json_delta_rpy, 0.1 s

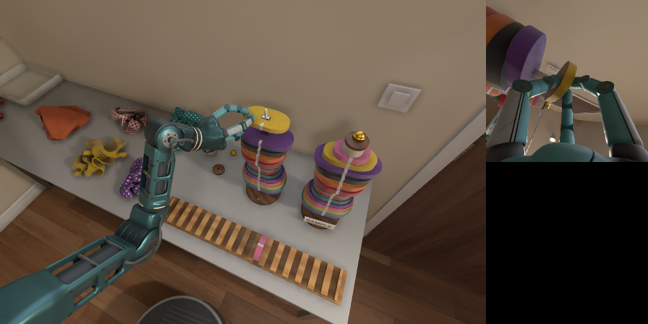R 702 -197 1220, 78 -63 -3, 3 -2 100, 16, tips 0 -22 152, 12 7 151, -12 7 151. Base. Camera 246 -358 1692, 53 22 -82, 30 -95 -6

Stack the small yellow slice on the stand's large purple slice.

{"arm": {"grip": 0.12, "thumb": {"thumb_x": 0.0, "thumb_y": -1.3, "thumb_z": -0.4}, "index": {"index_x": 1.3, "index_y": 0.2, "index_z": 0.2}, "middle": {"middle_x": -1.4, "middle_y": 0.2, "middle_z": 0.1}}}
